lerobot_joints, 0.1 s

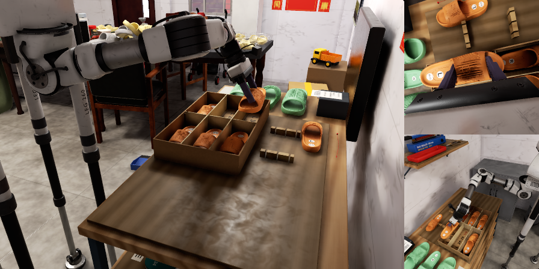R joints -14 106 -98 98 -105 88 104, 593 479 140, 50 7 -86, 16 -99 1, 62. Torso joints 612. Base. Camera 960 -475 513, -45 76 -46, 86 51 0
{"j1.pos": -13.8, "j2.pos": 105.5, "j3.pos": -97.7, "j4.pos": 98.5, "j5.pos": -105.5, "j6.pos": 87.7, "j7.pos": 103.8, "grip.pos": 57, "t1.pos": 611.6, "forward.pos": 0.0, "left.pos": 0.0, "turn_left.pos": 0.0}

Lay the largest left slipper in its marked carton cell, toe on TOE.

{"j1.pos": -15.5, "j2.pos": 104.7, "j3.pos": -98.5, "j4.pos": 97.4, "j5.pos": -106.2, "j6.pos": 87.5, "j7.pos": 104.6, "grip.pos": 50, "t1.pos": 611.7, "forward.pos": 0.0, "left.pos": 0.0, "turn_left.pos": 0.0}
